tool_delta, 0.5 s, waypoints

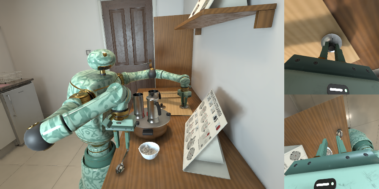R -101 391 515, -2 100 -8, -99 0 16, 30. L 323 529 1199, 0 100 -1, 55 -1 -84, 20. Base. Camera 1388, -2 33 94, 100 6 0

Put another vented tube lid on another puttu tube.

R500500500 L441508339500500500480 B500500500
